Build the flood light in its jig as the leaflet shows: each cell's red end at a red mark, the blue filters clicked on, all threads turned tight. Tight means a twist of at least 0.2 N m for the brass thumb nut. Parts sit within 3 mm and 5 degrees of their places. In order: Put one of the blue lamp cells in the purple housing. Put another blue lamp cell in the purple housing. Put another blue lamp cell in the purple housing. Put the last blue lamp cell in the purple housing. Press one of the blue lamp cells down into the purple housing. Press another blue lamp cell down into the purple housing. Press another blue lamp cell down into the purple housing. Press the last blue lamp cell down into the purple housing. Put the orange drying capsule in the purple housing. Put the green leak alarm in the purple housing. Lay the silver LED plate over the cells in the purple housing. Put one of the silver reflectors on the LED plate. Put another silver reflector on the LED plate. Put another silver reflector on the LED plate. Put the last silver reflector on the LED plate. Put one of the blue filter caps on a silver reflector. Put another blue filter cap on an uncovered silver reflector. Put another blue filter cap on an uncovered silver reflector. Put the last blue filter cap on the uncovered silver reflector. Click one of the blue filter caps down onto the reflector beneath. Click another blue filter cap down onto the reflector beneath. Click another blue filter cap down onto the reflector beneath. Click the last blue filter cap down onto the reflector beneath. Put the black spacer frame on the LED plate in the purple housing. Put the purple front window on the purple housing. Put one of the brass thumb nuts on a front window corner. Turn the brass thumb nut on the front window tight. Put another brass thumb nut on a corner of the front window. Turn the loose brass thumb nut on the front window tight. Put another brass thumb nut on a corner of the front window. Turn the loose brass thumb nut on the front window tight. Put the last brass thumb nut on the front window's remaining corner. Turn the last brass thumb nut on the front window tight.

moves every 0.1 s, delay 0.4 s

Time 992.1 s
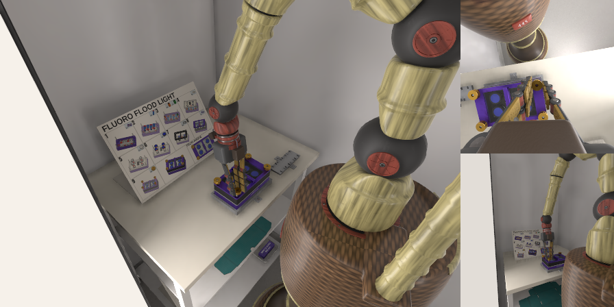C541 R507670399514598484425500434023e537509384

R501501500
R501503500500500500510
hold
hold
R502498501
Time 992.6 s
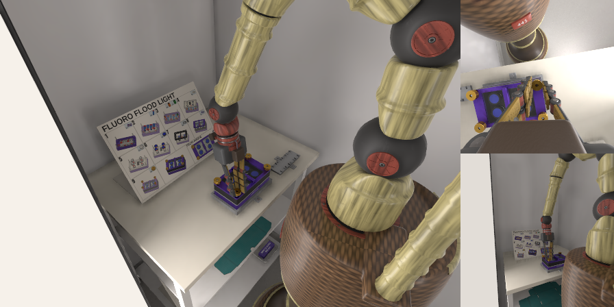C541 R507671399514598484425500434023e536510385

hold
hold
hold
R501499499504500504500
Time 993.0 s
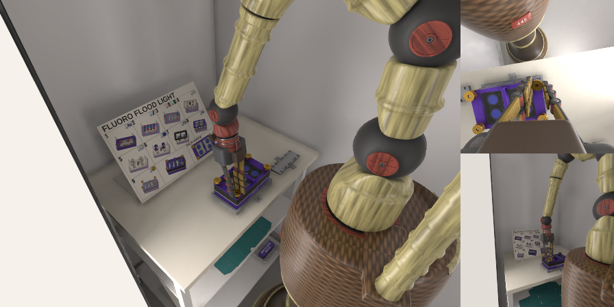C541 R506672399514598484425500434025e536511385

R501500499508500508500
R503499498511500509500
R503498498511500509484
R501499499
